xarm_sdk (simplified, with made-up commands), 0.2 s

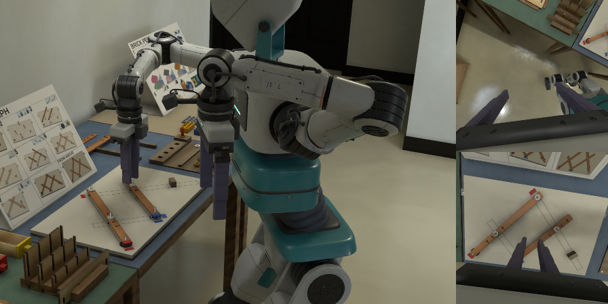R 397 -182 102, 0 0 -100, -55 -83 0, 30. L 282 403 321, 0 0 -100, 0 -100 0, 128. Base. Camera 529 1625 942, -20 -90 -39, -98 20 4
right.set_servo_cartesian([397.3, -181.7, 101.6, -179.9, -0.2, -33.7])
right.set_gripper_position(198)
left.set_servo_cartesian([282.4, 402.9, 321.2, 179.9, -0.1, 0.1])
left.set_gripper_position(850)
base.move(0.0, 0.0, 0.0)

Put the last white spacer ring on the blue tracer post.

right.set_servo_cartesian([366.2, -233.0, 101.0, -180.5, 0.0, -33.7])
left.set_servo_cartesian([282.3, 403.0, 320.8, 180.0, -0.1, 0.1])
base.move(-0.1, 0.0, 0.0)
